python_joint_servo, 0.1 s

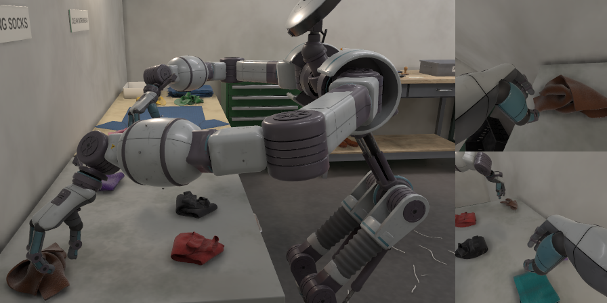R joints 112 64 -81 111 101 -51 15, 678 -171 981, -24 33 -92, 82 58 -1, 35, tips 21 31 153, 30 86 155, 6 86 155. L joints 116 57 -96 90 50 -75 85, 852 454 879, 1 1 -100, -73 -69 -1, 42, tips 21 -27 153, 30 -89 155, 6 -89 154. Torso joints 393. Base. Camera 586 1332 1394, -12 -95 -30, -99 12 1
right.servo_j([1.948, 1.114, -1.418, 1.945, 1.759, -0.897, 0.268])
right.gripper.move(0.035)
right.move_thumb(0.021, 0.031, 0.153)
right.move_index(0.030, 0.086, 0.155)
right.move_middle(0.006, 0.086, 0.155)
left.servo_j([2.031, 1.003, -1.668, 1.576, 0.866, -1.304, 1.480])
left.gripper.move(0.042)
left.move_thumb(0.021, -0.027, 0.153)
left.move_index(0.030, -0.089, 0.155)
left.move_middle(0.006, -0.089, 0.154)
torso.move(0.393)
base.move(0.000, 0.000, 0.000)

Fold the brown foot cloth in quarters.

right.servo_j([1.936, 1.115, -1.417, 1.961, 1.725, -0.840, 0.427])
right.gripper.move(0.038)
right.move_thumb(0.021, 0.029, 0.153)
right.move_index(0.030, 0.088, 0.155)
right.move_middle(0.006, 0.088, 0.154)
left.servo_j([2.020, 0.988, -1.671, 1.564, 0.838, -1.328, 1.528])
left.move_index(0.030, -0.088, 0.155)
left.move_middle(0.006, -0.090, 0.154)
